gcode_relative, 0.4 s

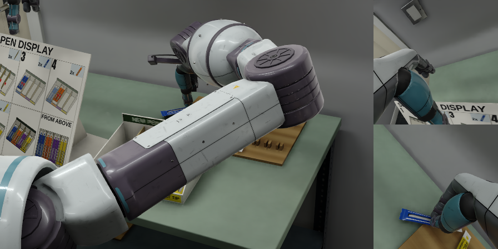R 871 -371 37, 2 1 -100, 100 8 2, 0, tips 20 50 153, 25 66 155, 9 55 86. L 783 6 321, 0 0 -100, -100 0 0, 119, tips 22 14 152, 30 -130 154, 6 -130 154. Base. Camera -589 -543 852, 85 10 -52, 9 -99 -5

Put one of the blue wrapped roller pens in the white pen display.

T1 G91 G1 X-7.1 Y17.6 Z-0.1 A0.0 B0.0 C4.0 S15.3
T1 M100 (thumb) -0.6 -20.6 1.8
T1 M100 (index) -3.2 20.8 1.4
T1 M100 (middle) 0.0 0.3 6.3
